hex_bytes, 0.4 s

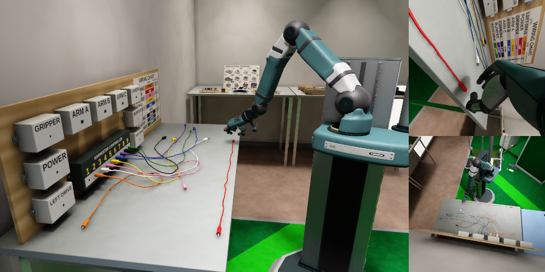R 156 447 1399, 8 84 54, -97 -7 24, 15, tips 17 25 106, 17 66 107, 6 43 73. Base. Camera 491, 0 31 95, 100 1 0

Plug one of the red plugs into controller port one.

8557F389A800800800D8E8017E980980083781680080081A800800800
